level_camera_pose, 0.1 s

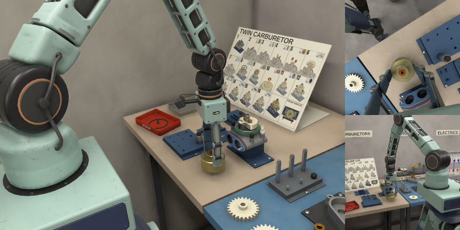R 63 557 825, -1 100 -1, -21 1 98, 69. Base. Camera 610, -4 46 89, 100 9 0
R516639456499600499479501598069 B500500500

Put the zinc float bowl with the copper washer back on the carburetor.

R516630456499600499479501598061
